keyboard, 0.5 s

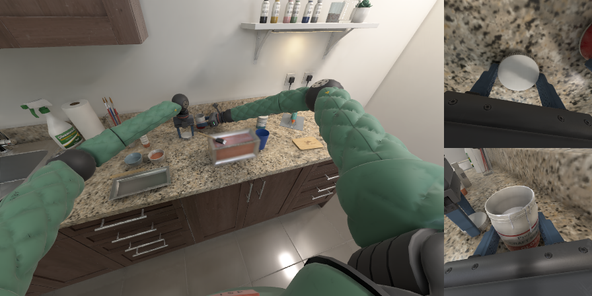R -143 516 851, -95 29 10, 10 0 99, 61. L -219 539 743, 0 100 0, 96 0 29, 66. Camera 556, 0 66 75, 100 0 0

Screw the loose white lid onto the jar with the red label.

R> x4 L> r15 x4
